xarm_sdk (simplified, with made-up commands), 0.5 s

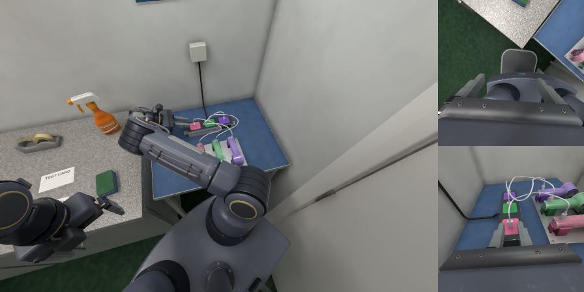R 526 -321 87, -46 -79 -41, -86 50 0, 26. L 252 125 308, 0 0 -100, 2 -100 0, 110. Base. Head -45 58. Camera 22 -48 738, 38 -38 -85, -71 -71 0
right.set_servo_cartesian([526.3, -320.6, 87.3, -179.6, -65.6, -120.6])
right.set_gripper_position(201)
left.set_servo_cartesian([252.4, 125.1, 308.2, -179.9, 0.1, 1.0])
left.set_gripper_position(850)
base.move(0.0, 0.0, 0.0)
head.move(-45.0, 57.7)

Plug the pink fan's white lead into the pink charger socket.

right.set_servo_cartesian([516.4, -251.6, 188.6, -179.8, -33.1, -120.2])
right.set_gripper_position(617)
left.set_servo_cartesian([251.7, 125.5, 308.3, -179.9, 0.1, 1.0])
base.move(0.1, 0.0, 0.0)
head.move(-44.9, 57.7)
